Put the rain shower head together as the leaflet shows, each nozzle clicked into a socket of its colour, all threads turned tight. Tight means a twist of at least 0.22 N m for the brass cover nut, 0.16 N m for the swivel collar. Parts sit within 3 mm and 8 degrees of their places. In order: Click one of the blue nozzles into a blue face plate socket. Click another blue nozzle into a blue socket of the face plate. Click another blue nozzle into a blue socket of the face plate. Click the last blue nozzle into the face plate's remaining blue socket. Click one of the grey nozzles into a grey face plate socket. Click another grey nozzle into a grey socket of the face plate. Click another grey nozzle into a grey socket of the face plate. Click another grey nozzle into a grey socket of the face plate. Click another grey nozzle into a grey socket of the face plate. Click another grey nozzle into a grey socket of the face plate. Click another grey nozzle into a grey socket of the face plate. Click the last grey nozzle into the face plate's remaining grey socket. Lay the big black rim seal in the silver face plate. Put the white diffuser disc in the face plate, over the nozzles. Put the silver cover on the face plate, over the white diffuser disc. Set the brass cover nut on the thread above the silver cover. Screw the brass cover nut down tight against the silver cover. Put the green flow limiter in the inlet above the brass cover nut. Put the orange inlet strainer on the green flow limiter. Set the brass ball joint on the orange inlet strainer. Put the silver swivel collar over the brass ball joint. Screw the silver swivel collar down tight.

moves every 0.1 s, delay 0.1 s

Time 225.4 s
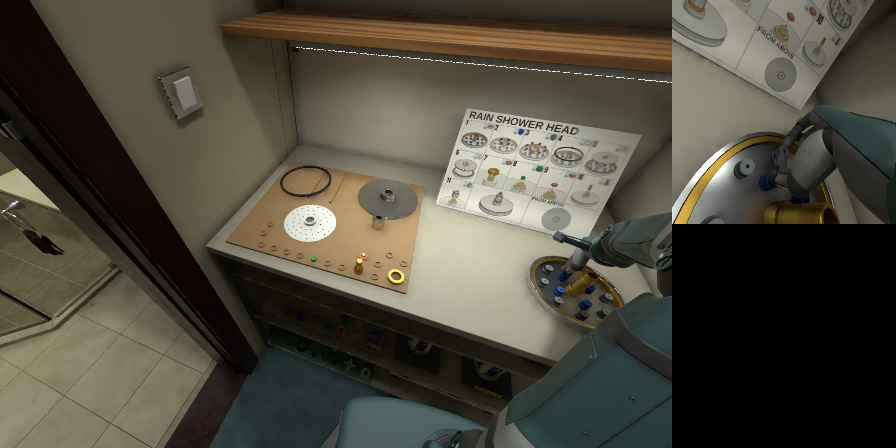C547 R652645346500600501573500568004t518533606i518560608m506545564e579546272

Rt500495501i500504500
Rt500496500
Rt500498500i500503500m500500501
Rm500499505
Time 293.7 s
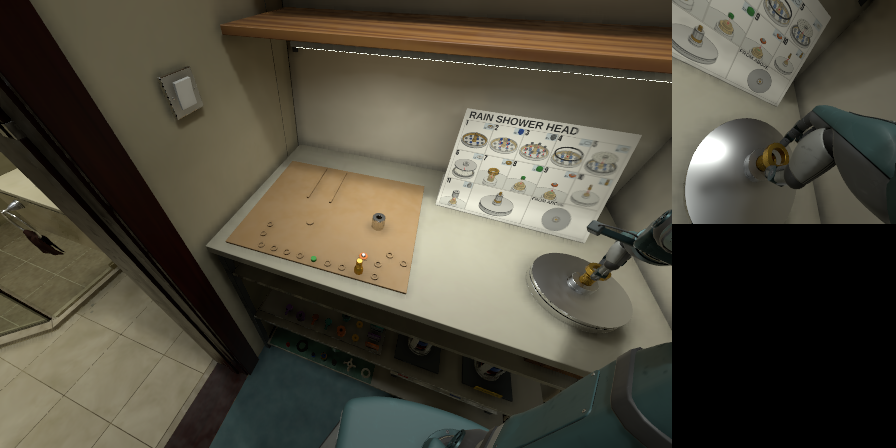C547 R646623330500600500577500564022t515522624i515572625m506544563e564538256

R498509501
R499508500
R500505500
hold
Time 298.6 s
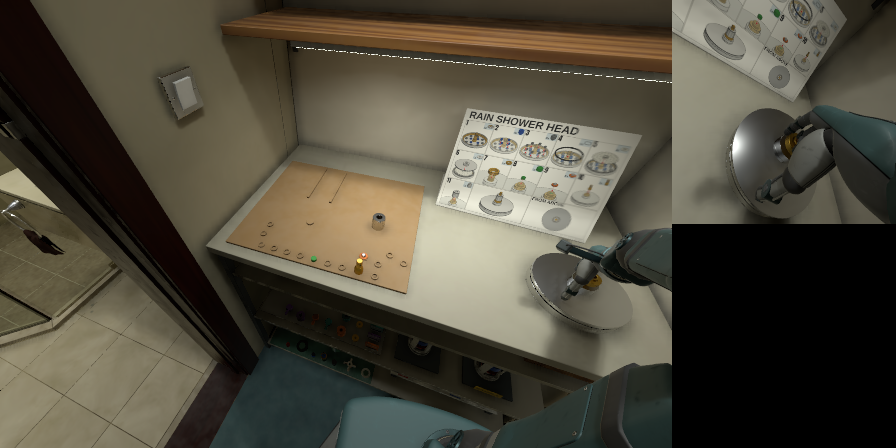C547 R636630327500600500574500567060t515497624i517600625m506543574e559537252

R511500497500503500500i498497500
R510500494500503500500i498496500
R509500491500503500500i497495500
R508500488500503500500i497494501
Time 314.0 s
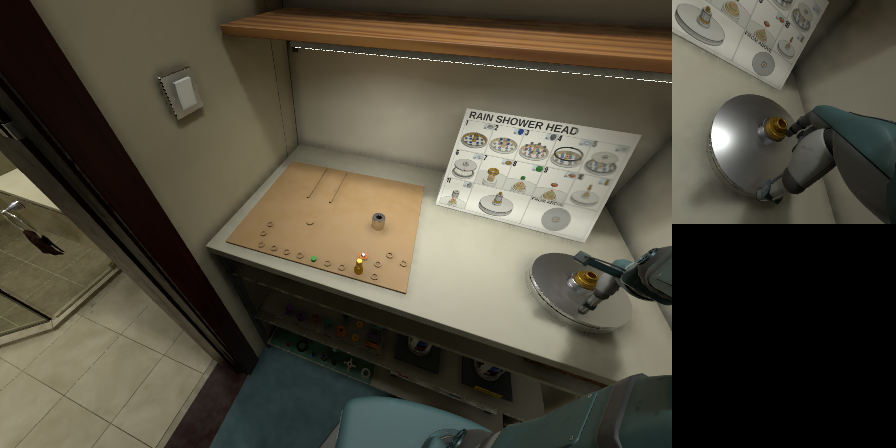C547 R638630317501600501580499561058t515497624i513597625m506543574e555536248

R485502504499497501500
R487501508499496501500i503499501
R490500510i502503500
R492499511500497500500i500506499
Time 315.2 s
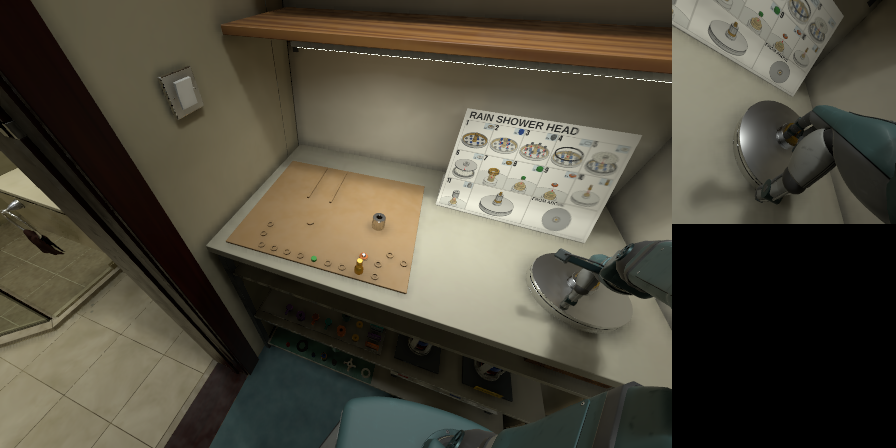C547 R631630321500600500575500566057t515497624i515594626m506543574e553536247

R505478504499498499500
R516480509498497498500i500497500
R527490515497495497500i501494501
R530499517496494497500
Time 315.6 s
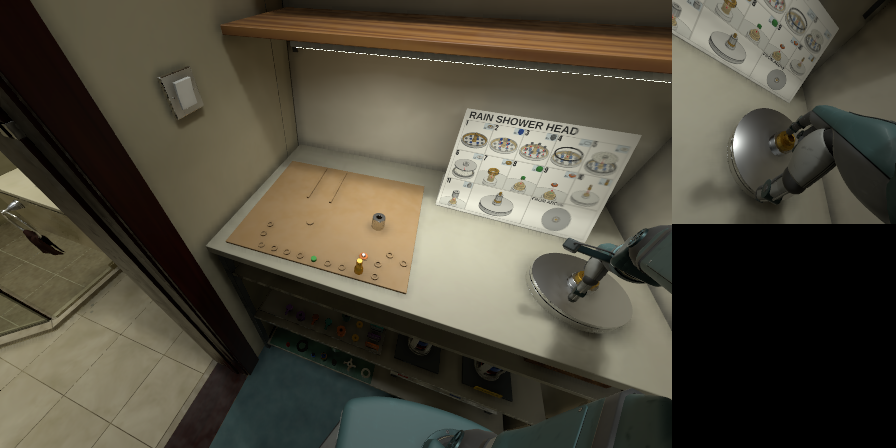C547 R633623323502600499573500569061t515497624i514602624m506543574e553536247

R527501514497495497500
R520500510498496497500
R513499507499497498500
R507500504
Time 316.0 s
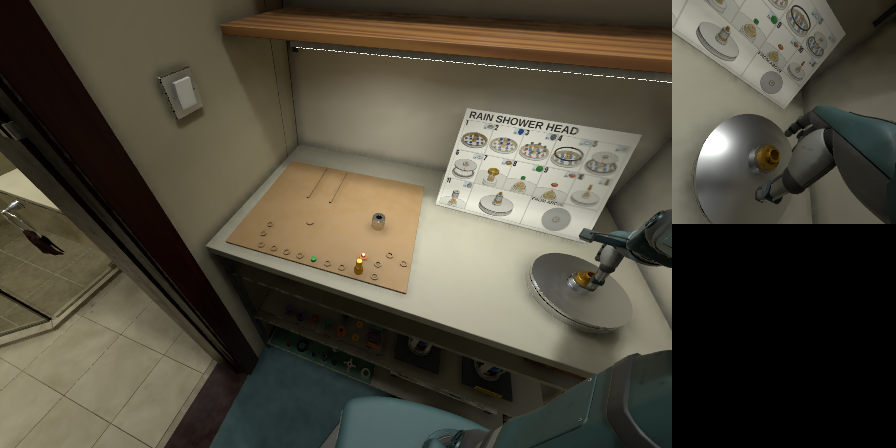C547 R644623329506600494567500574058t515497624i515597625m506543574e562537255

R503500500500500499500
R501500499
hold
hold
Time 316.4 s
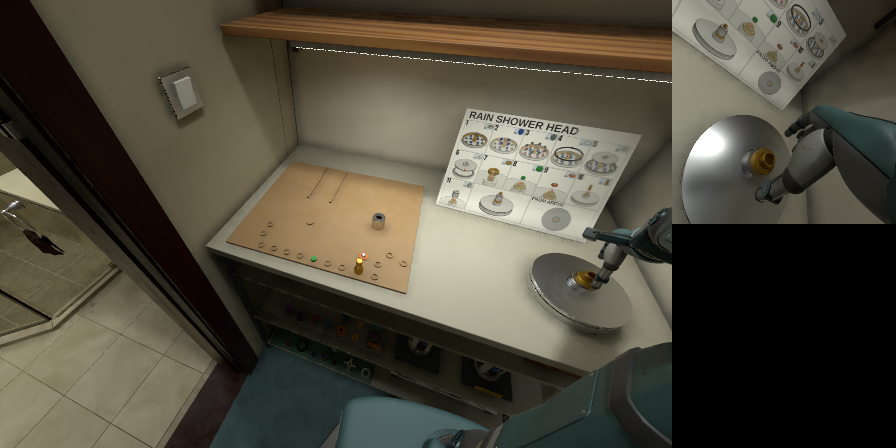C547 R646623330508599493566500575058t515497624i515597625m506543574e563538256

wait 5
Rt501499500i501501501m500500506
Rt501496500i504504500m499506525
Rt500493500i507507500m499530545
Rt500492499i507507499m500554542
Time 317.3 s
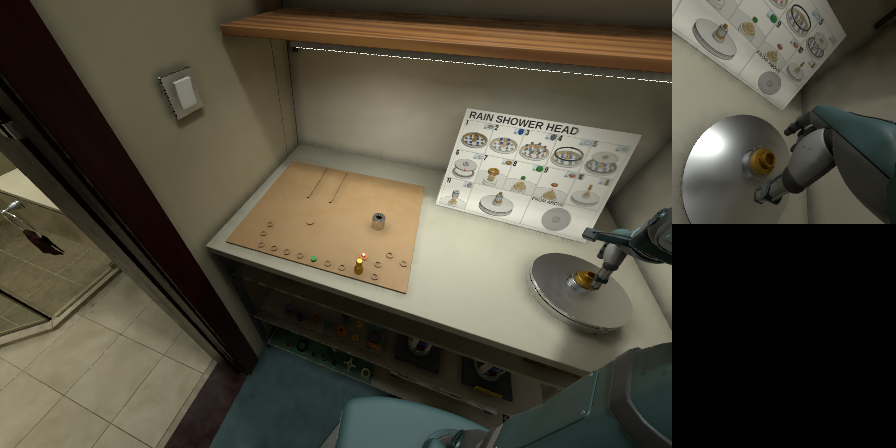C547 R646623330508599493567500575068t515493624i519601625m505549601e563538256

Rm501553525
Rm502536506
Rm501516500
hold
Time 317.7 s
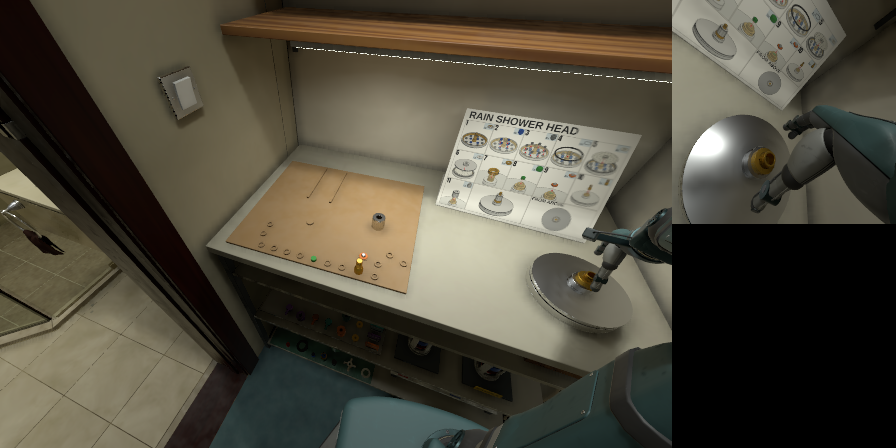C547 R646623330508599493567500575096t515488623i523606624m506603626e563538256

R500500500500499500500t500506501i500494501m500493499
R500503501499498499500t500511501i500488501m500489500
R500505501498496498500t500515501i500487501m500488500
R499507500497495497500t500513500i500489500m500488500
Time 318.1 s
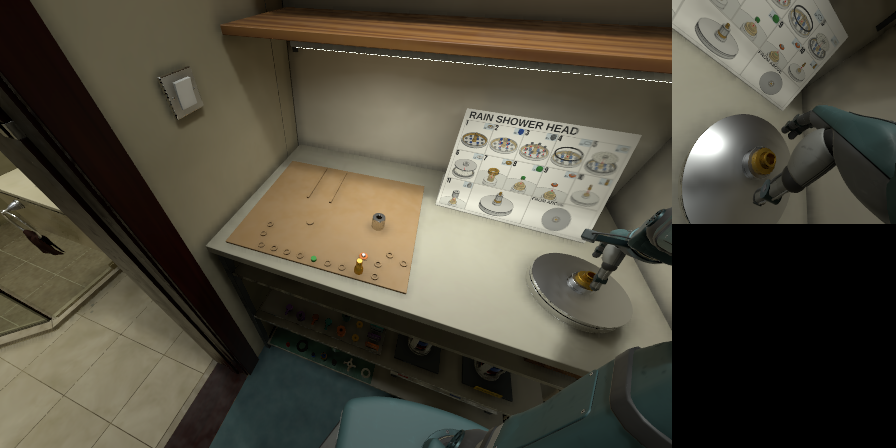C547 R646624330510599492564500577081t515498624i523594626m506595625e564538256

R499508500497494497500t500512500i500489500m500488500
R499508500497494497500t500512500i500489500m500488500
R500508501498494497500t500506500i500491500m500495500
R499508501499496497500t500504500i500496500m500495500
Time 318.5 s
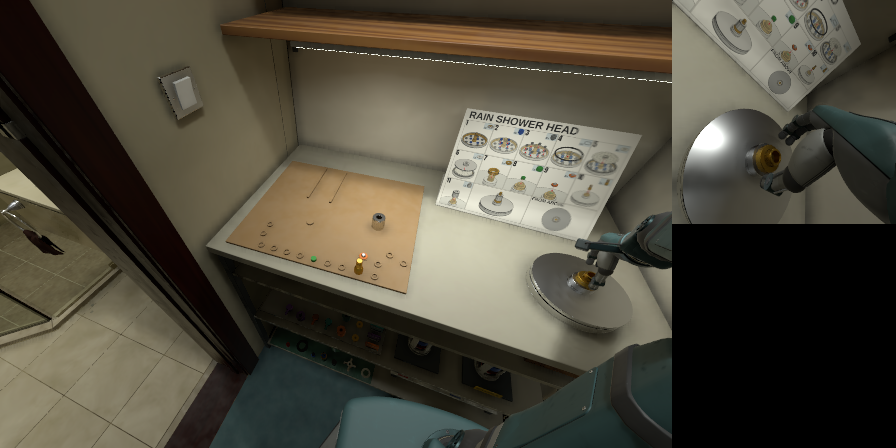C547 R646627330515598489557500582054t515512624i523581626m506582625e564538257

R499508500499498498500t500499500i501500500m500499500
R500508500t500504500i500498500m500497500
R500507500t500503500i500498500
R500504500500500500500t500505500i500496500m500497500
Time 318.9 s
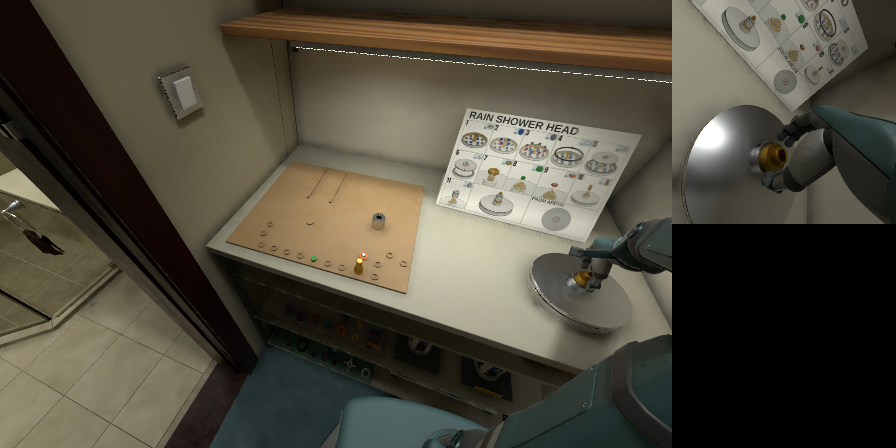C547 R646631330517598489555500583051t515514624i524579626m506580625e565538258

Rt500501500i500499500m500499500
hold
Rt500499500i500501500
R500500500
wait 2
Rt500505500i500494500m500495500
hold
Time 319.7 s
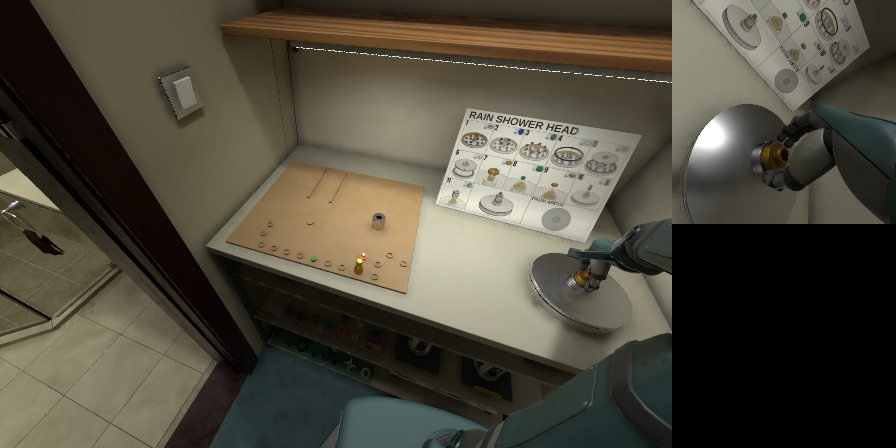C547 R646631330517598489555500583046t515516624i524577626m506577625e565538258

Rt500505500i500494500m500495500
Rt500504500i500494500m500495500
Rt500499500i500499500m500495500
Rt500501500i500498500m500499500
Rt502522495i499488497m500491497
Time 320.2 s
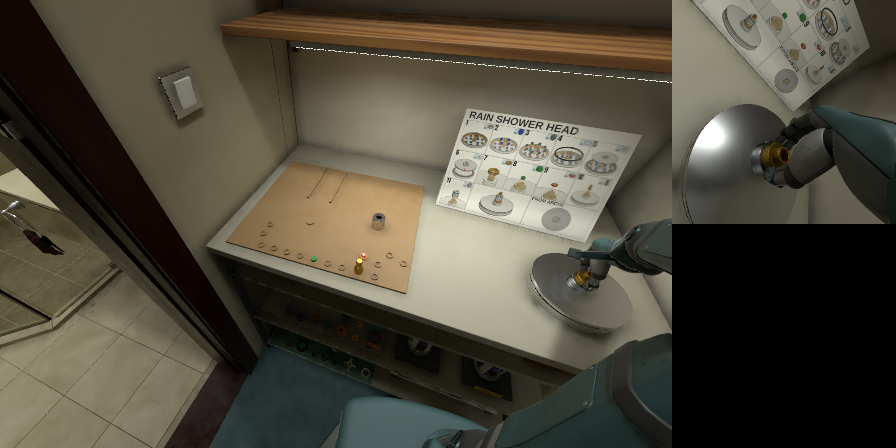C547 R646631330517598489555500583038t515519625i524572626m506571626e565538258

Rt504540486i498479494m499483493
Rt506550476i497473490m499476489
hold
Rt507549475i495471489m500476489
R500500500501502502500
R501500500502505503500
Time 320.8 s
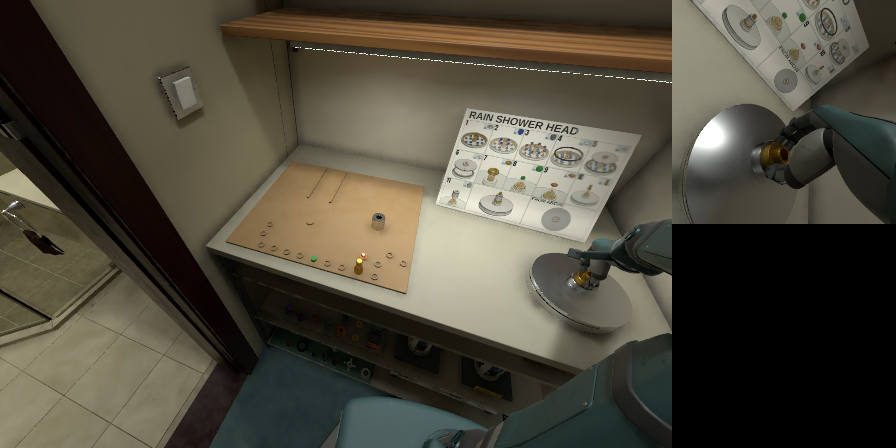C547 R646631330517598489556500583033t515522624i523570626m507570625e565538258

R501500500503507504500
R501500500503507505500
R501500499503508505500
R501500499504508504500
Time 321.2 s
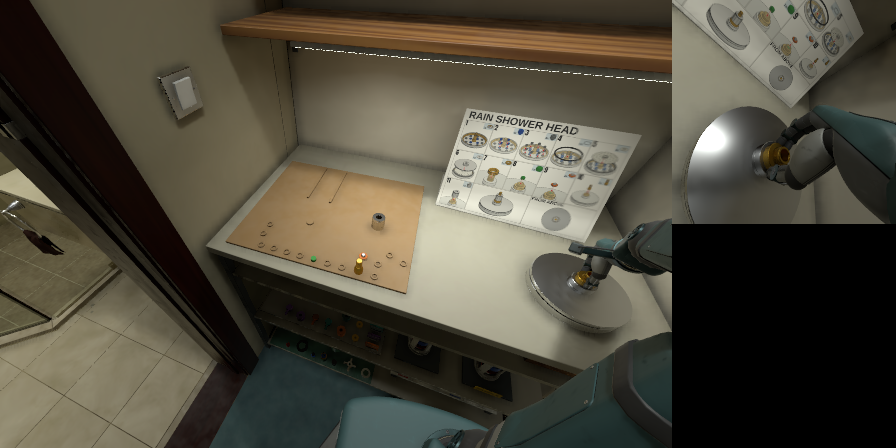C547 R646631330510599492563500577033t512522624i521569625m507570625e566539258

R501500498504508504500
R502500498504508504500
R502500498504508504500
R501500498504508504500t512550475i499473490
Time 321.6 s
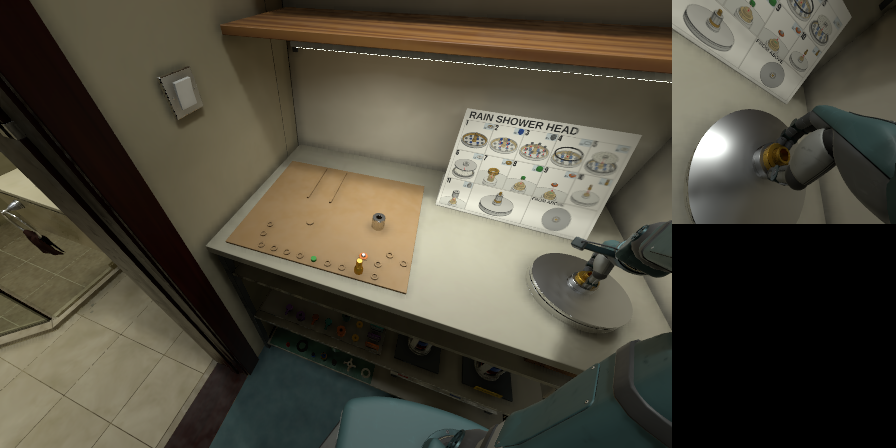C547 R646631330504600497572500569033t511522624i521569625m508570625e566539258

R501500498504509504500
R501500498504509504500
R501500499504508504500
R501500499504508503500
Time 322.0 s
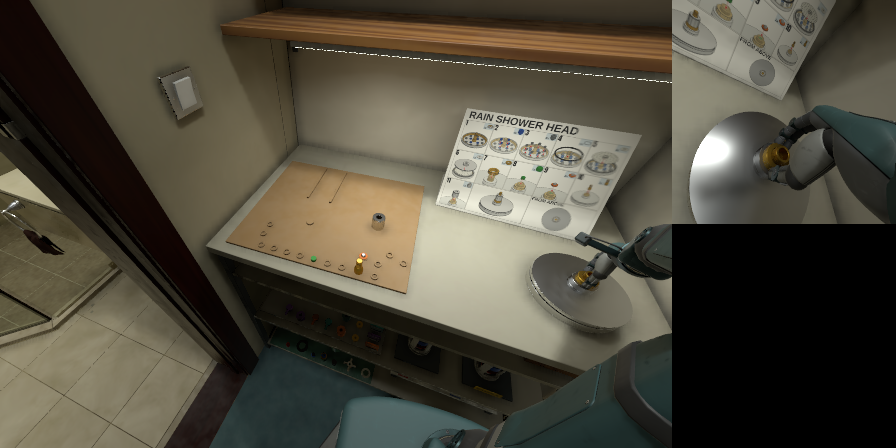C547 R646631330498600503580500560032t510522624i525569625m509570625e566539258

R501500498505508503500t515550475m496475489
R501500498505509503500
R501500498505509503500
R501500498505508503500
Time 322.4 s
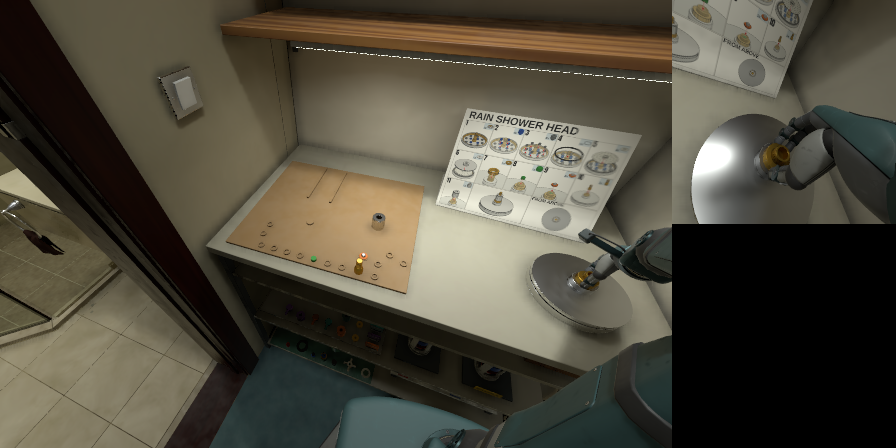C547 R646631330494599510586500550031t510523624i525569626m503569624e566538257

R501500499504507502500t516550474i495472489m503478490
R501500499503505502500
R501500500502503501500
hold
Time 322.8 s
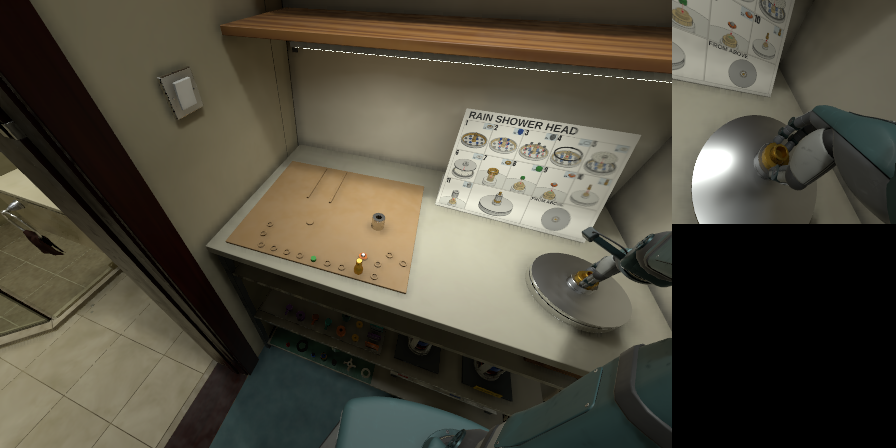C547 R647631329492598516590500543031t511523624i527569626m506569625e565538257

R500500501
Rt517550474m499476489
R500500501500500500500
hold
hold
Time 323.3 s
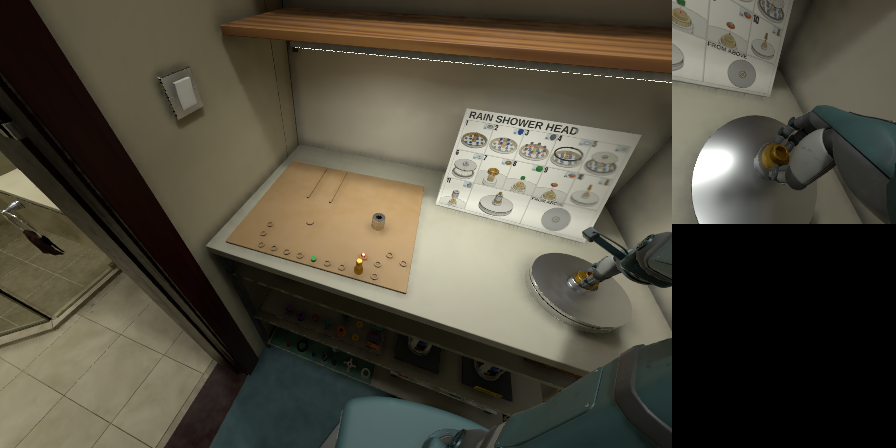C547 R647631329492598516590500543031t511523624i527569626m504569625e565538257

hold
Rt516543482i494476492m501481493
Rt507517496i497491498m501493498
Rt500499500i501501500m500501500
Rt500497500i501502500m500503500
Rt500496500i501504500m500505500
Rt503490499i499510499m501512500
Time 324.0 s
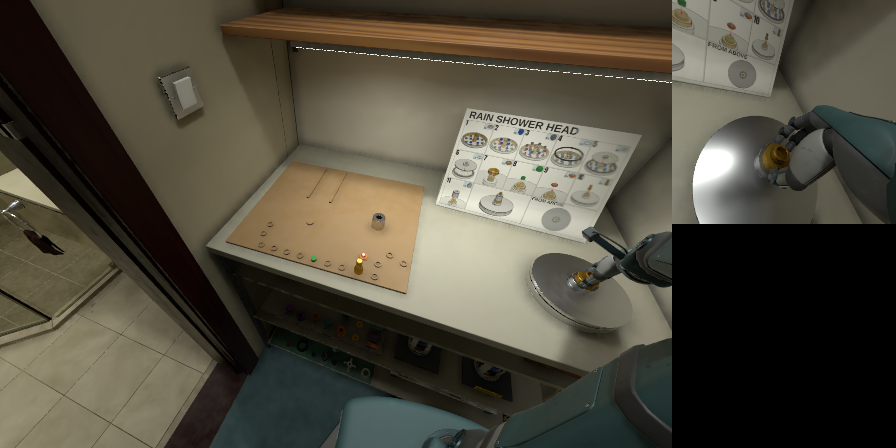C547 R647631329492598516590500543038t510519624i527572626m504573625e566538257

Rt504492500i498508499m502511500
Rt504497500i498504499m502503500
R500500499t502502501
R500500500499498499500i499499500
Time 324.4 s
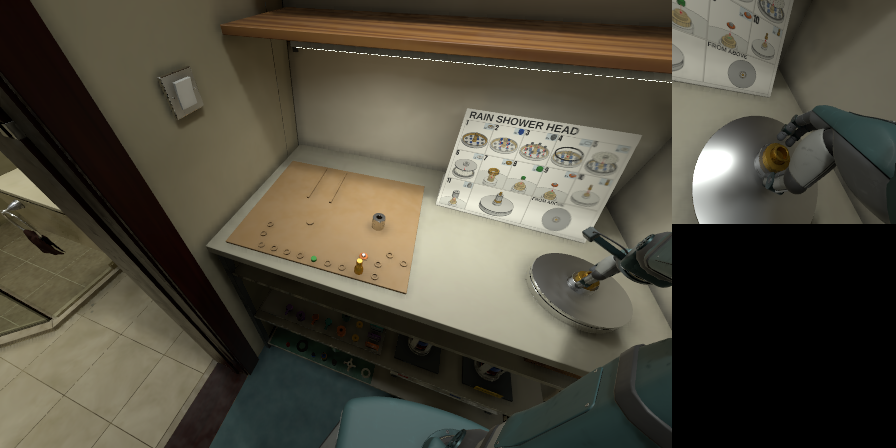C547 R647631329492598516590500543053t514513624i525579625m506581625e566538257

R500500501498496499500m501498500
R499500502496493498500
R499500502494490497500
R499500502493488496500
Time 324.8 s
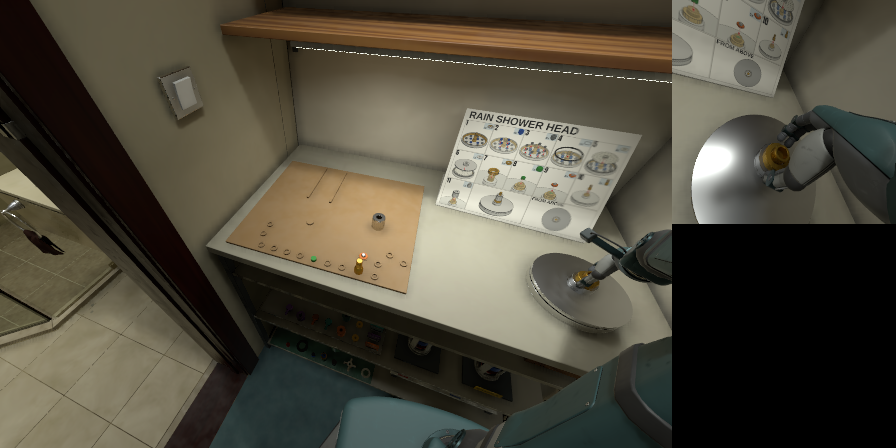C547 R647631329494599510587500550049t515515624i524578625m507578625e566538257

R499500502493487495500
R499499502493487494500
R499499501493487494500
R499500501494488495500
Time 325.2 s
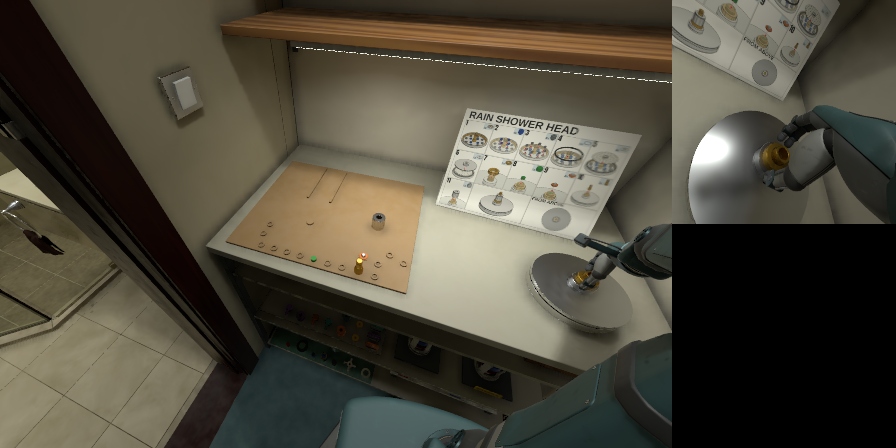C547 R647631330501600499576500565048t515515624i524578625m507578625e566539258

R498500501495490495500
R498500501496492496500
R499500501497495498500
R500500501499498499500
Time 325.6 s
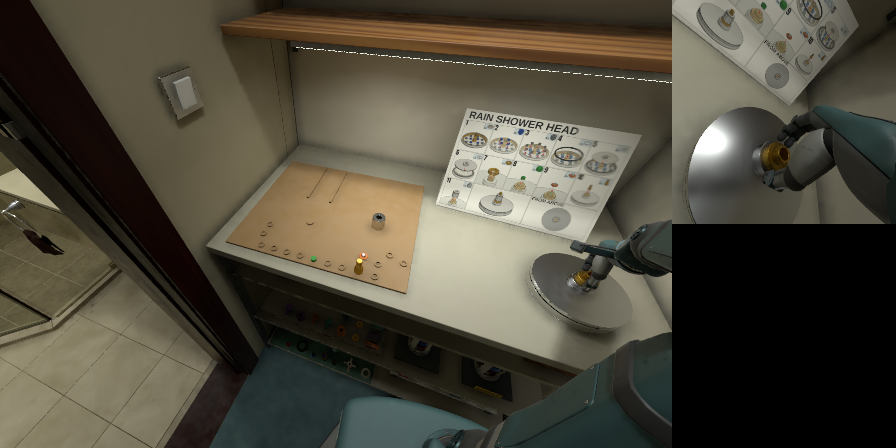C547 R646631330508599493566500575048t515515624i524578625m507578625e566539258

hold
hold
hold
Rt501504500i500496500m500496500
Rt501505500i500495500m500495500
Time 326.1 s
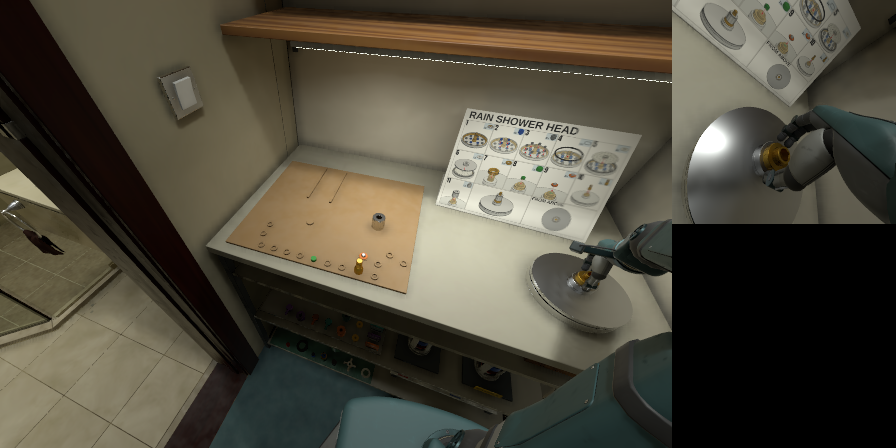C547 R646631330509599492565500576048t515515624i524578625m507578625e566539258

hold
Rt500504500i500496500m500495500
Rt500504500i500496500m500496500
Rt500499500i500496500m500501500
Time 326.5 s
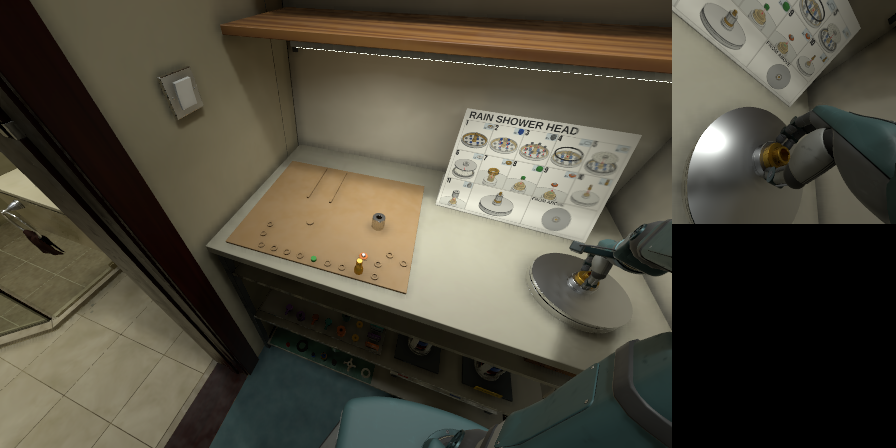C547 R646631330509599492565500576037t515520625i524572625m507572625e566539258

Ri500499500m500501500
Rt501518496i499493499m499491498
Rt503534489i498485496m499483494
hold
Rt503536487i498483495m500483494
hold
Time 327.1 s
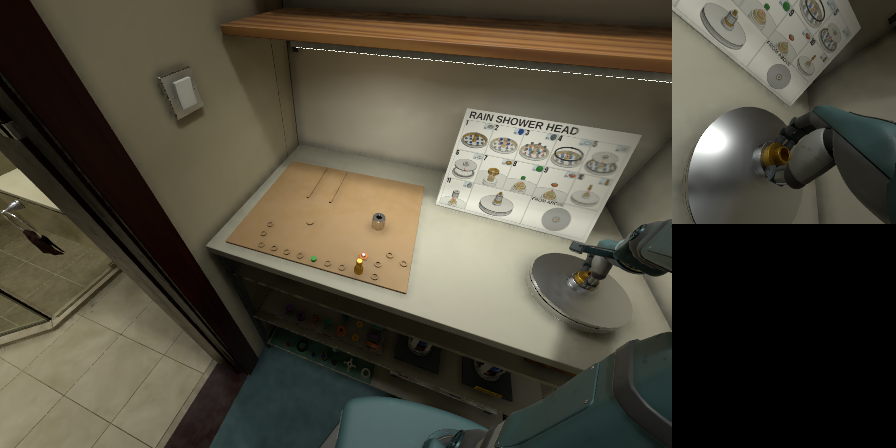C547 R646631330509599492565500576033t515522624i524570625m506571625e566539258

Rt504537486i497482495m500482493
R501500500501502501500t505542482i497480493m499480491
R501500500502504502500t505544481i497478493m499479491
R501500499503506503500t506546478i497477492m499478490
R502500499503507504500t507547477i496477492m500477490
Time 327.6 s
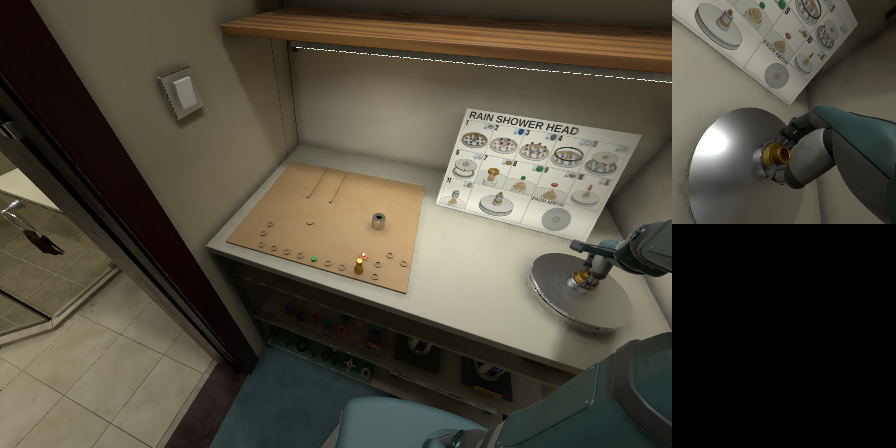C547 R646631330507600494568500573032t514523624i525569625m506571625e566539258

R502499499504508504500
R502499498504508503500
R502500498504508503500
R503500498504508504500
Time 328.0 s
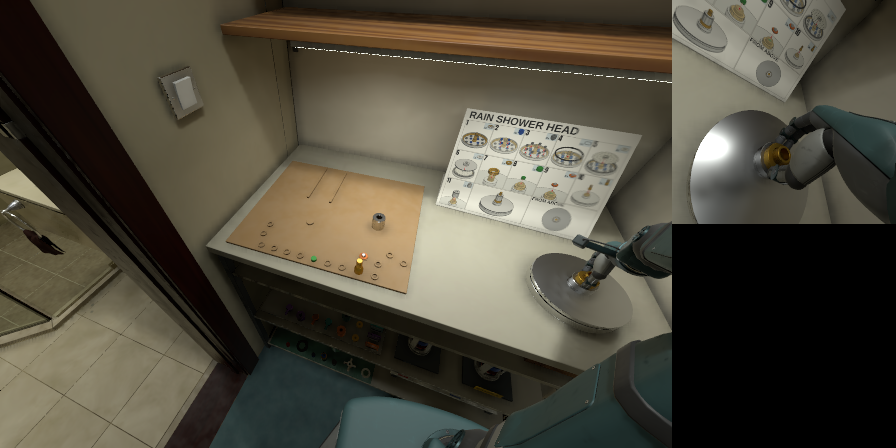C547 R646631330500600500576500565032t511523624i524569625m508571625e566539258

R503499497504509504500
R503499497505509503500t513547477m498476490
R503500497504508502500
R503500497503506502500
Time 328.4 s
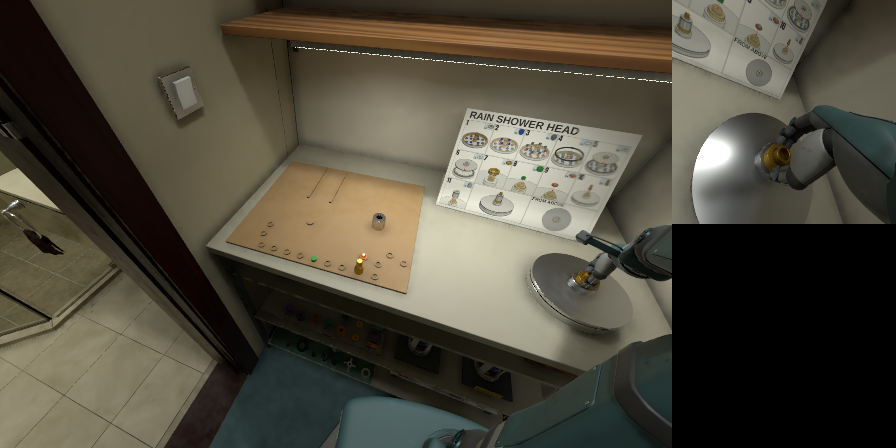C547 R646631330496600506583500556032t509523624i524569625m508571625e566538258

R502500498t515547476i497476491
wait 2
Rt509529491i498486496m498486495
Rt501503500i499499500m500498500
Rt500498500i499502500m500502500
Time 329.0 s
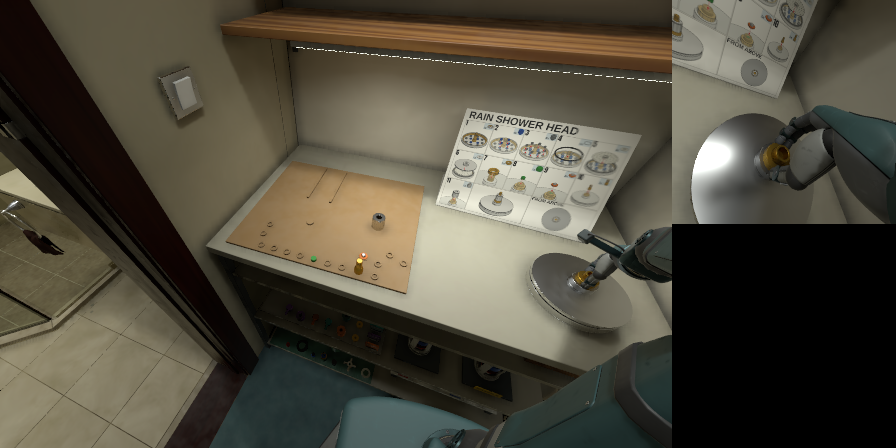C547 R646631330495600507584500554033t509523624i525570625m508571625e566538257

Rt500497500i499504500m500504500
Rt501490499i500509500m500509500
Rt504489500i500512500m499510500
Rt505494500i500506500m498504500
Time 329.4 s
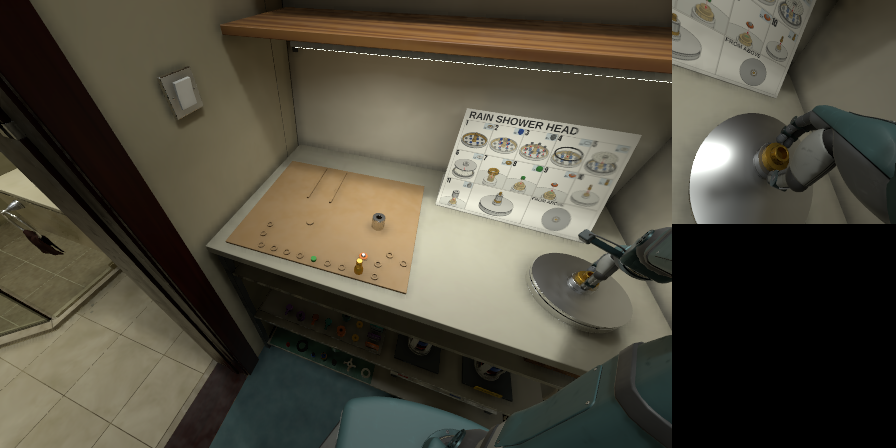C547 R647631329495600508585500553051t510513624i524579625m508580625e566538257

Rt504500501i500501500
R500497500i500498500
R500492500t501502500
R500486500500499500500i500499500
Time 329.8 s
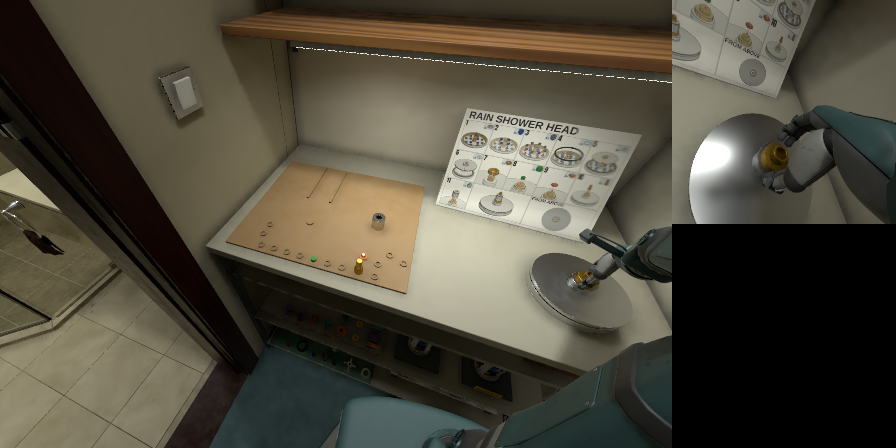C547 R647630329495600508585500553052t514513624i524580625m507580625e566538257

R500482500498497499500t501501500
R500483501497494498500
R499489501496492497500
R500494500496492497500
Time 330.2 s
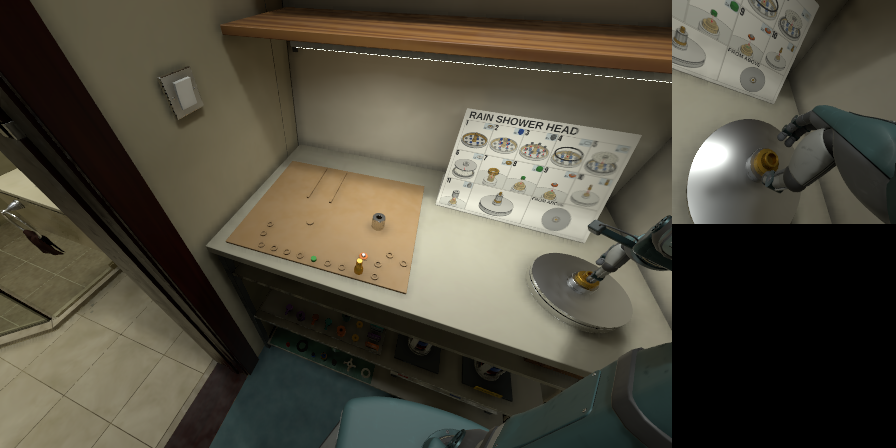C547 R647623329498600503580500559051t515514624i524580625m507580625e564538256

R500497500497494498500
R500499500498497499500
hold
hold
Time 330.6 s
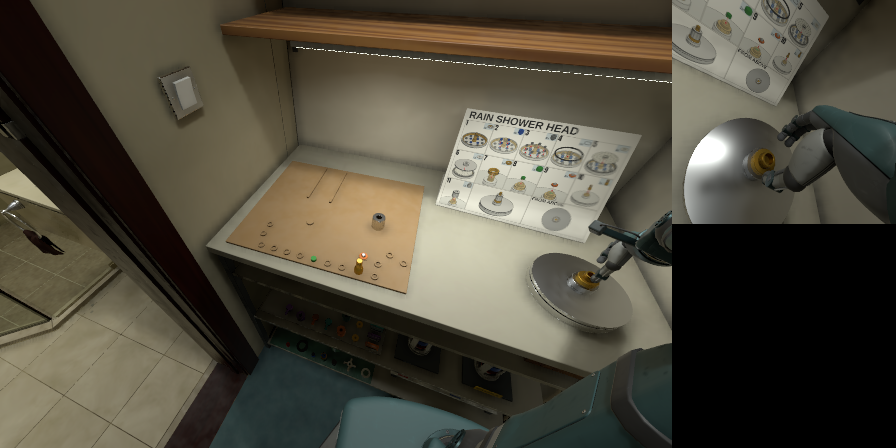C547 R647622329500600500577500564051t515514624i524580625m507580625e564538256

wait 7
Ri500501500m500499500
Rt500495501i498507501m499489496
Rt500486501i496516501m498475483
Rt500478499i494522499m499468464
Rt500480498i493518497m501476460
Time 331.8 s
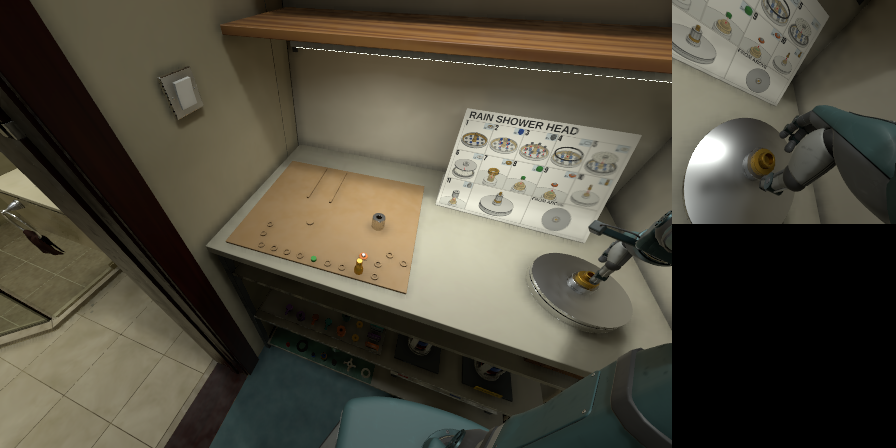C547 R647623329500600500577500564056t515505625i521592627m505561614e564538256

Rt500487498m501489469
hold
Rm500500493
hold
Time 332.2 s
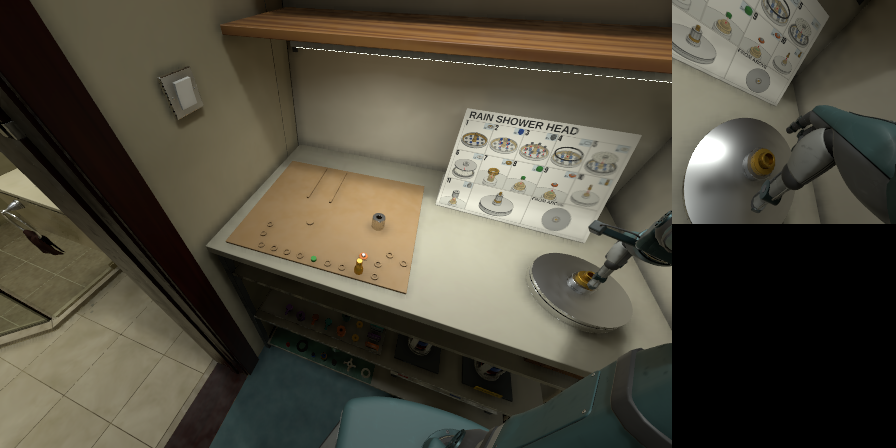C547 R647623329500600500577500564071t515488623i515605623m506543575e564538256

hold
R497493501500499500500t500511501i500483500
R491488502500498500500i500482497
R476492504500496500500t500513500i500484493
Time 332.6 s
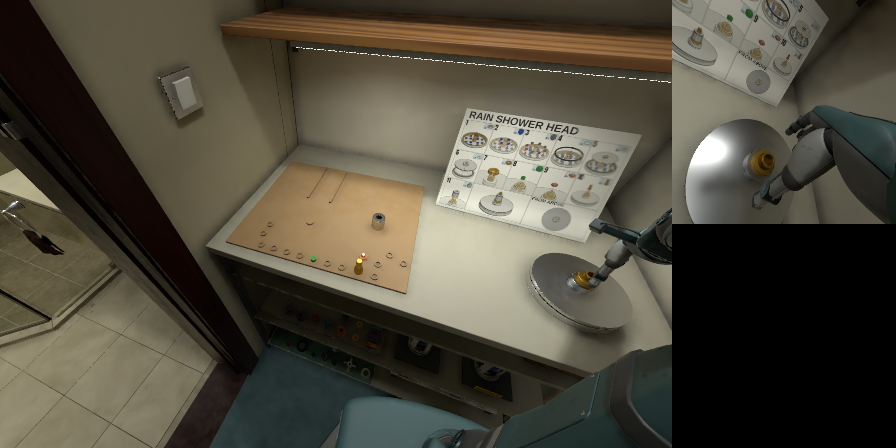C547 R646621329500600500577500564060t515494624i515595624m506544574e563538255

R460500506500493500500t500510496i501487484
R451504508500491500500t500511489i501489487
R448504509500490500500t501512484i501490492
R448504510500489500500t501510486i501491498
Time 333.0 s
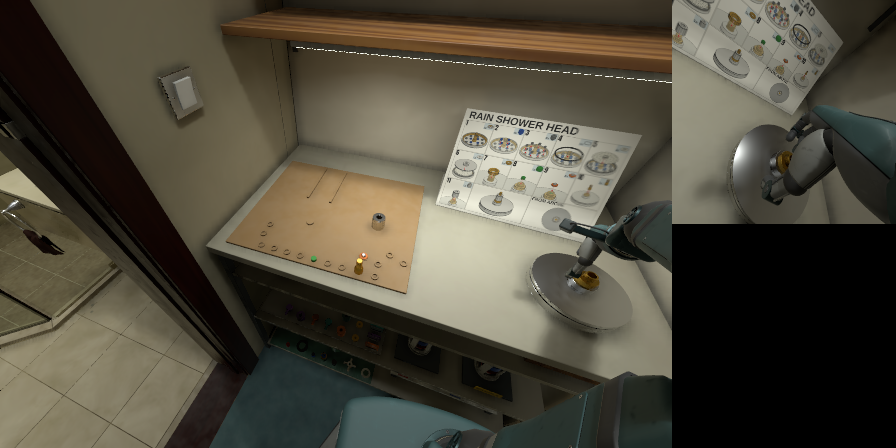C547 R626621332501600500567500574033t516512615i516575608m506544574e554536248

R446505510500488501500t501511492i501494500
R445505511500488501500t501510497i501495500
R446504511500487501500t500505499
R445504511500487501500
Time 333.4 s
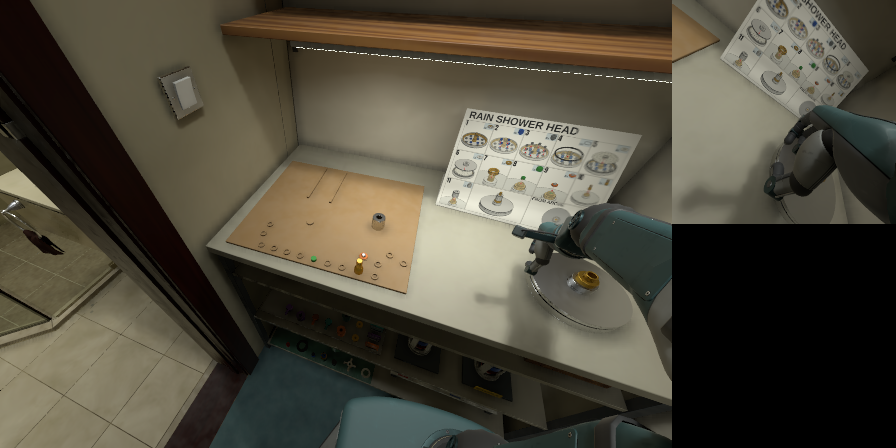C547 R607622335501600500555500583019t517523607i517569608m506544574e549536242

R445505511500486501500
R444505511500485501500t501503500
R444504511500485501500
R444504510500485501500t501503500
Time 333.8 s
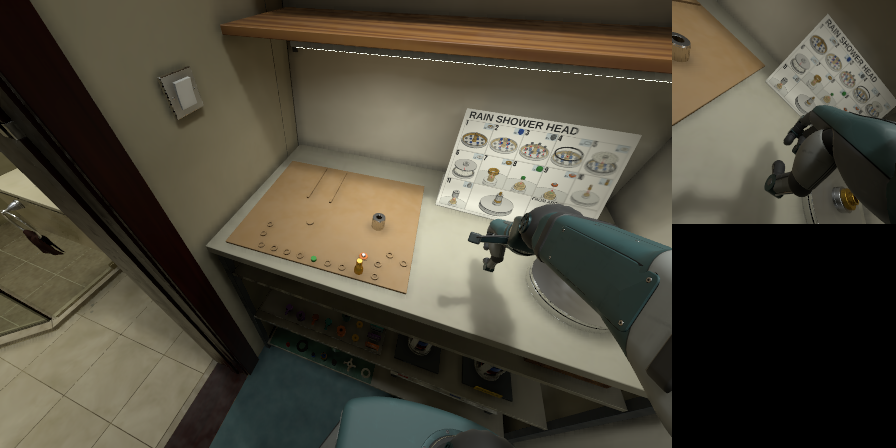C547 R585624339501600500536500593016t517525607i517568608m506544574e547537236

R444505510500485501500t500501499i501496498
R443505510500484501500t500501500i500499500
R443504510500484501500t500503499i500496499m500500499
R443504510501485501500t500500501i499501500m500500501
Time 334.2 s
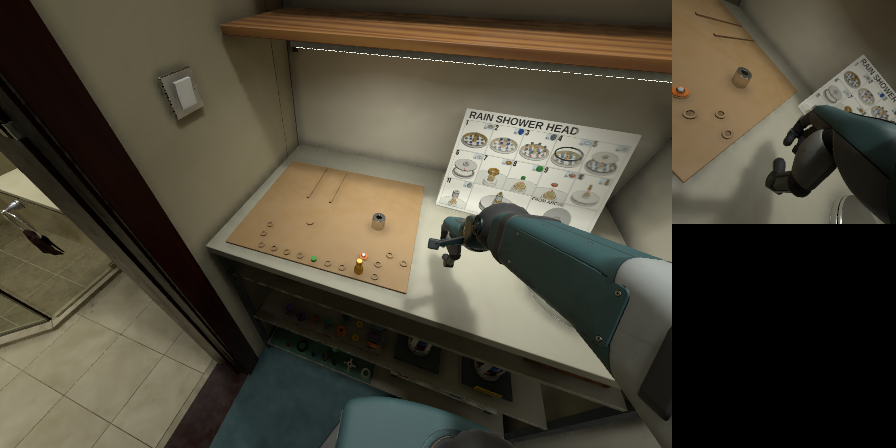C547 R562626343501600500514500599013t517527606i518566607m506544574e549537234

R443505510501485501500t500499500m500500501
R443505510500485501500
R443505510500485501500
R443506509500486501500
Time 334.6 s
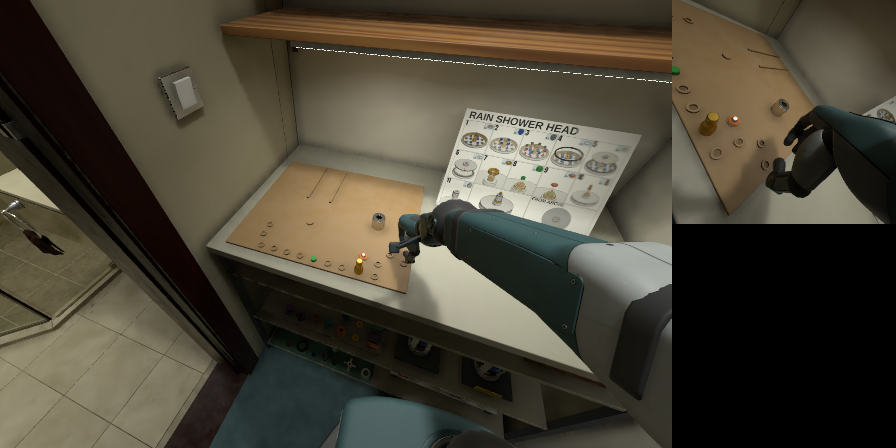C547 R537629347501600500489500599014t517527606i517567607m506544575e551536240

R443507508500486501500
R443507508500487501500
R443507509500487501500
R443508508500488501500
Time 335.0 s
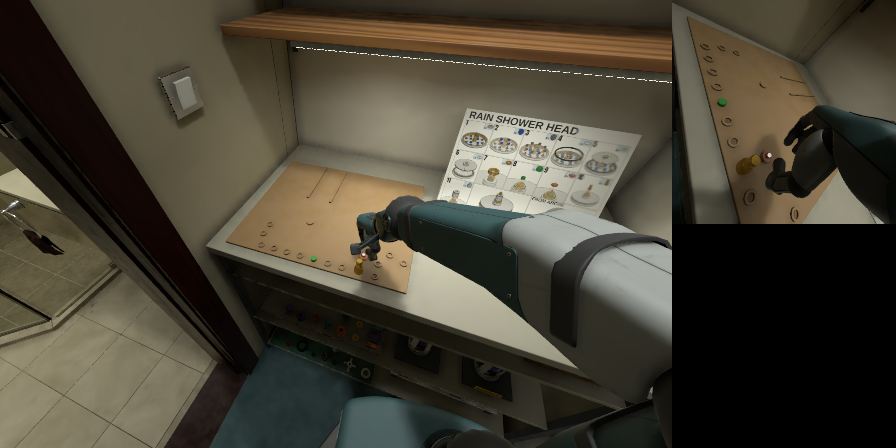C547 R514631351501600500470500595014t517527606i517567607m506544575e549536251

R445508508501489501500
R450507507501490501500
R456507505500492501500
R469508503500495501500
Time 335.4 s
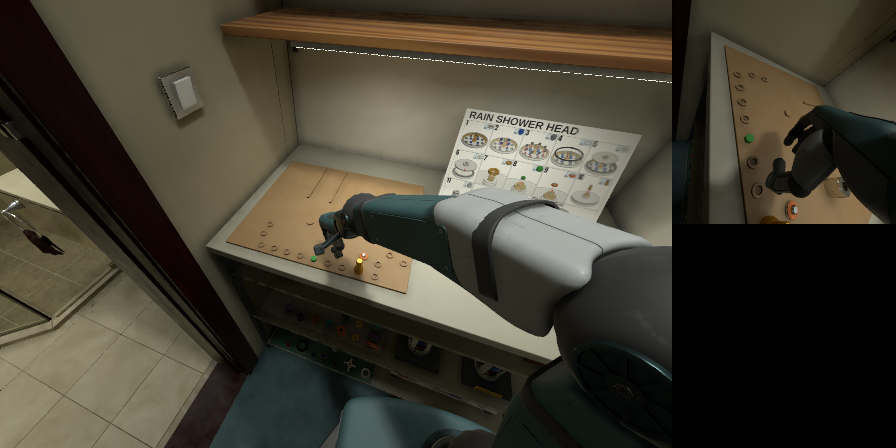C547 R496634354501600500457500590014t517527606i517567607m506544575e545537259

R482508502500497501500
hold
R497501499
hold
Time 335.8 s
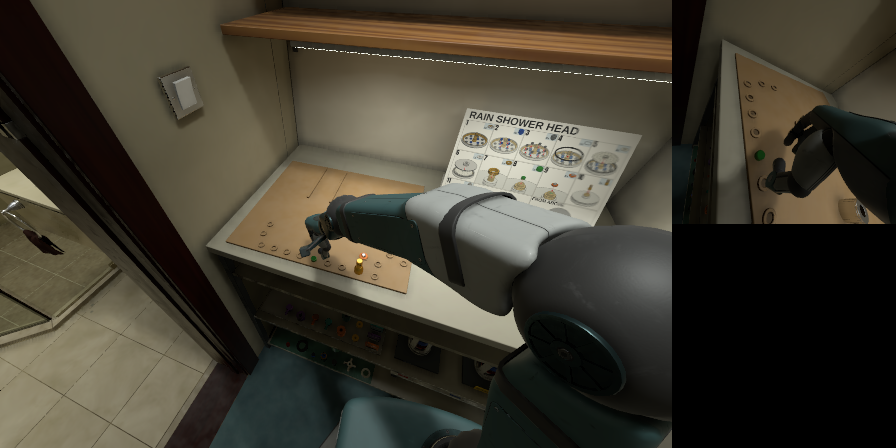C547 R490637355500600500454500589014t517527606i517567607m506544575e541539263

hold
hold
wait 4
R498505500500499500500
R495511499500498500500
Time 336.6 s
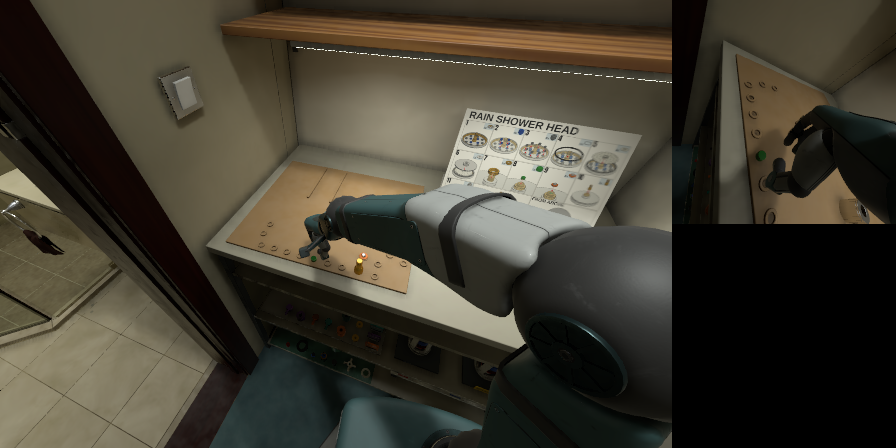C547 R489638354500600500453500588014t517527606i517567607m506544575e541539264

R493516498500498500500
R493519497500498500500
R495517498
R498512499
